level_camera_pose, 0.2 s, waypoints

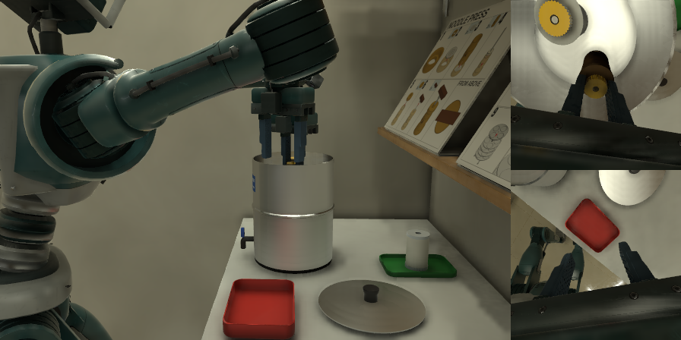R 48 132 795, 0 100 0, 79 0 -62, 63. L 86 191 1004, 0 100 0, 71 0 -71, 29. Base. Camera 448, 0 20 98, 100 2 0
R512533449500600500579500438063 L521548501500600500571500429029 B500500500

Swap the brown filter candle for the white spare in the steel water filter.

L521548501500600501597500474017
